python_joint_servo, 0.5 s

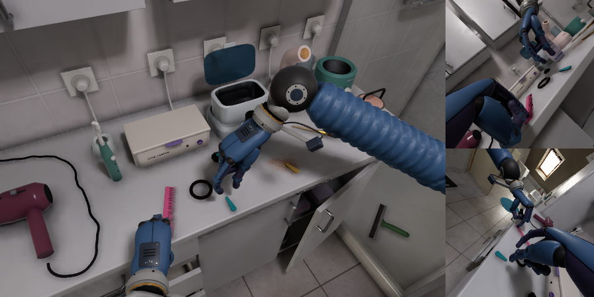R joints 27 17 -38 103 56 -80 -38, 605 32 66, 1 5 -100, 11 99 5, 0, tips 22 52 143, 23 91 142, 7 34 81, -9 31 71. L joints -4 41 -26 116 4 -20 31, 595 220 16, 53 -24 -81, -74 34 -58, 0, tips 22 -47 90, 16 -43 142, 7 -35 80, -9 -31 70. Torso joints 466. Camera 301 267 599, 57 -35 -74, -52 -86 1
right.servo_j([0.468, 0.304, -0.670, 1.790, 0.983, -1.396, -0.656])
right.gripper.move(0.000)
right.move_thumb(0.022, 0.052, 0.143)
right.move_index(0.023, 0.091, 0.142)
right.move_middle(0.007, 0.034, 0.081)
right.move_ring(-0.009, 0.031, 0.071)
left.servo_j([-0.077, 0.722, -0.449, 2.018, 0.071, -0.356, 0.547])
left.gripper.move(0.000)
left.move_thumb(0.022, -0.047, 0.090)
left.move_index(0.016, -0.043, 0.142)
left.move_middle(0.007, -0.035, 0.080)
left.move_ring(-0.009, -0.031, 0.070)
torso.move(0.466)

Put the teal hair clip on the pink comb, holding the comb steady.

right.servo_j([0.418, 0.312, -0.692, 1.773, 0.965, -1.346, -0.699])
right.move_index(0.023, 0.090, 0.142)
right.move_middle(0.006, 0.034, 0.080)
left.servo_j([-0.076, 0.721, -0.453, 2.014, 0.071, -0.358, 0.546])
left.move_index(0.016, -0.039, 0.141)
left.move_ring(-0.009, -0.031, 0.071)
